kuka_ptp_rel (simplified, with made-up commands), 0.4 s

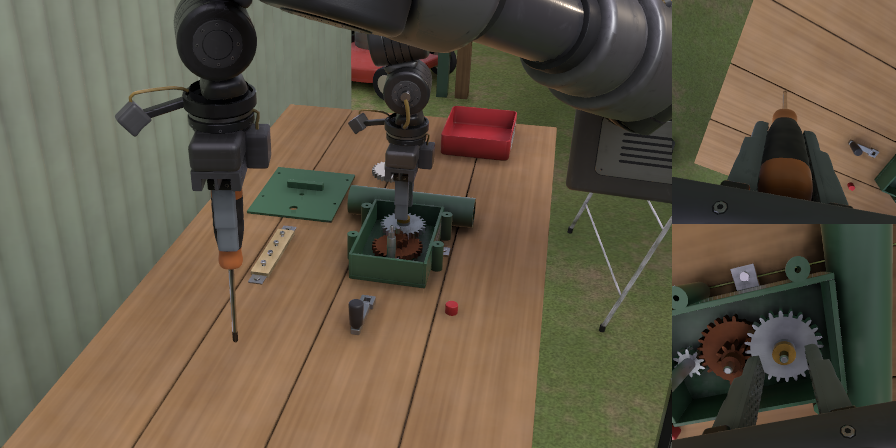R joints 89 15 -117 118 -66 -13 5, 397 -124 68, 0 0 -100, 9 -100 0, 38. L joints 131 52 -127 117 -76 19 -14, 451 391 293, 0 0 -100, 30 -95 0, 29. Torso joints 802. Base. Camera 98 1060 721, 29 -82 -49, -94 -33 -1

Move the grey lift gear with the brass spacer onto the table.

R: PTP_REL {A1 -2.16, A2 -0.22, A3 -0.81, A4 -1.98, A5 0.78, A6 -1.68, A7 -1.20}
L: PTP_REL {A1 0.03, A2 0.11, A3 -0.02, A4 0.05, A5 -0.01, A6 -0.04, A7 -0.05}
L: GRIP(0.4)
